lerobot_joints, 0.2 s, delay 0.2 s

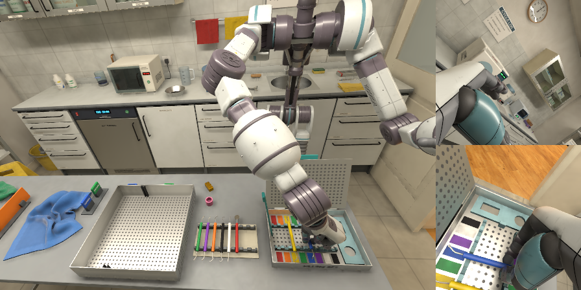R joints 97 11 -122 59 -47 52 122, 749 32 47, -10 -25 -96, -1 97 -25, 0, tips 22 44 153, 25 69 155, 9 56 79. L joints 33 28 0 101 85 -43 43, 760 229 409, 23 -97 1, -97 -23 -12, 119, tips 21 14 152, 30 -130 154, 6 -130 154. Torso joints 561. Base. Camera 1140 -125 703, -77 -22 -60, -22 97 -8
{"right_j1.pos": 97.5, "right_j2.pos": 11.1, "right_j3.pos": -122.2, "right_j4.pos": 58.8, "right_j5.pos": -47.3, "right_j6.pos": 52.5, "right_j7.pos": 121.6, "right_grip.pos": 0, "right_thumb_x.pos": 21.7, "right_thumb_y.pos": 44.5, "right_thumb_z.pos": 152.7, "right_index_x.pos": 24.6, "right_index_y.pos": 69.5, "right_index_z.pos": 154.8, "right_middle_x.pos": 8.7, "right_middle_y.pos": 55.8, "right_middle_z.pos": 79.2, "left_j1.pos": 33.5, "left_j2.pos": 28.5, "left_j3.pos": 0.3, "left_j4.pos": 101.1, "left_j5.pos": 85.5, "left_j6.pos": -43.5, "left_j7.pos": 43.1, "left_grip.pos": 100, "left_thumb_x.pos": 21.4, "left_thumb_y.pos": 13.5, "left_thumb_z.pos": 151.9, "left_index_x.pos": 29.9, "left_index_y.pos": -129.6, "left_index_z.pos": 153.6, "left_middle_x.pos": 5.8, "left_middle_y.pos": -130.1, "left_middle_z.pos": 154.5, "t1.pos": 560.9, "forward.pos": 0.0, "left.pos": 0.0, "turn_left.pos": 0.0}

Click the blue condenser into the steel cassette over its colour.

{"right_j1.pos": 96.2, "right_j2.pos": 10.4, "right_j3.pos": -122.3, "right_j4.pos": 56.9, "right_j5.pos": -46.6, "right_j6.pos": 52.8, "right_j7.pos": 122.8, "right_grip.pos": 0, "right_thumb_x.pos": 22.7, "right_thumb_y.pos": 47.4, "right_thumb_z.pos": 151.8, "right_index_x.pos": 24.7, "right_index_y.pos": 66.6, "right_index_z.pos": 153.9, "right_middle_x.pos": 8.7, "right_middle_y.pos": 54.9, "right_middle_z.pos": 84.2, "left_j1.pos": 33.5, "left_j2.pos": 28.5, "left_j3.pos": 0.3, "left_j4.pos": 101.1, "left_j5.pos": 85.4, "left_j6.pos": -43.5, "left_j7.pos": 43.1, "left_grip.pos": 100, "left_thumb_x.pos": 21.4, "left_thumb_y.pos": 13.5, "left_thumb_z.pos": 151.9, "left_index_x.pos": 29.9, "left_index_y.pos": -129.6, "left_index_z.pos": 153.6, "left_middle_x.pos": 5.8, "left_middle_y.pos": -130.1, "left_middle_z.pos": 154.5, "t1.pos": 560.8, "forward.pos": 0.2, "left.pos": 0.0, "turn_left.pos": 0.0}
